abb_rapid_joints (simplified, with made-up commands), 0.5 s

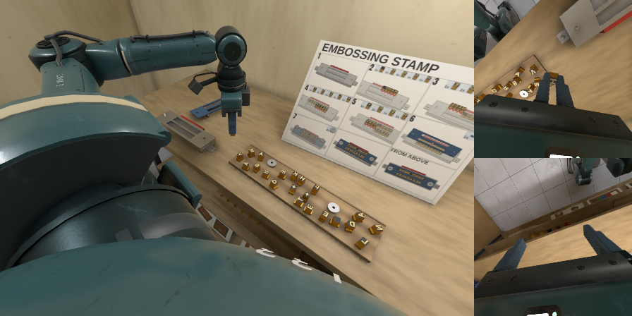R joints 39 113 -12 123 -59 103 -154, 260 -404 257, 0 0 -100, 0 100 0, 110. L joints 98 87 -95 116 92 -92 -10, 360 404 93, 0 -1 -100, 63 77 -1, 13. Torso joints 330. Base. Head 49 47. Camera 81 61 438, 45 52 -73, 76 -65 0
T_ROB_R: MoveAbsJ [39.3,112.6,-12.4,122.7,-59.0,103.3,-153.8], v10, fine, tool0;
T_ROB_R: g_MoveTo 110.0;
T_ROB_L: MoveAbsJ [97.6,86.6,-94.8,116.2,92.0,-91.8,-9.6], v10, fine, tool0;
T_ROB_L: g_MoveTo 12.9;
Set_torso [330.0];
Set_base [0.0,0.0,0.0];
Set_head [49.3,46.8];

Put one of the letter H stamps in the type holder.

T_ROB_R: MoveAbsJ [39.0,112.6,-12.0,122.6,-58.9,103.4,-153.8], v10, fine, tool0;
T_ROB_L: MoveAbsJ [96.0,99.8,-92.7,105.8,89.9,-93.2,-66.8], v300, fine, tool0;
T_ROB_L: g_MoveTo 0.5;
Set_torso [328.6];
Set_base [-0.1,0.1,0.0];
